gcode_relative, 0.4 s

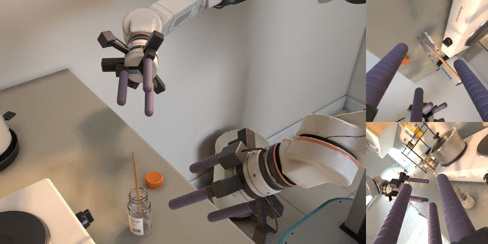R 745 -232 228, 57 82 -8, 82 -57 0, 48. L 759 -47 141, 37 -64 -68, 92 14 37, 85. Camera 1068 317 665, -48 -63 -61, -79 61 1

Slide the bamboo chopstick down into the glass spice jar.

M2
